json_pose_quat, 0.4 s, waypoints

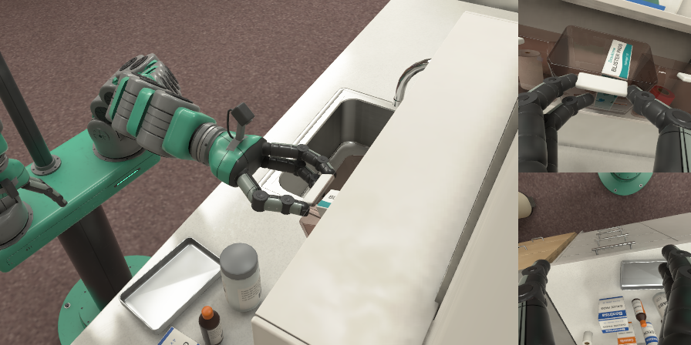R 414 -214 1161, 0 0 -100, 0 100 0, 126, tips 0 -75 146, 12 74 147, -12 74 147. L 922 8 1395, 99 14 -8, 15 -98 16, 44, tips 0 33 145, 12 -38 147, -12 -20 144. Camera 1163 -344 1865, -48 51 -71, 76 65 -5
{"right": {"position": [0.414, -0.214, 1.161], "rotation": [0.001, 0.000, -1.000, -0.001], "gripper": 0.126, "thumb": [0.000, -0.075, 0.146], "index": [0.012, 0.074, 0.147], "middle": [-0.012, 0.074, 0.147]}, "left": {"position": [0.922, 0.008, 1.395], "rotation": [0.006, 0.727, 0.109, 0.678], "gripper": 0.044, "thumb": [0.000, 0.033, 0.145], "index": [0.012, -0.038, 0.147], "middle": [-0.012, -0.020, 0.144]}}

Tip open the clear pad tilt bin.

{"right": {"rotation": [0.000, 0.000, -1.000, 0.000]}, "left": {"position": [0.904, 0.007, 1.381], "rotation": [0.008, 0.728, 0.109, 0.677], "gripper": 0.030, "thumb": [0.000, 0.019, 0.142], "index": [0.012, -0.021, 0.144], "middle": [-0.012, -0.019, 0.144]}}
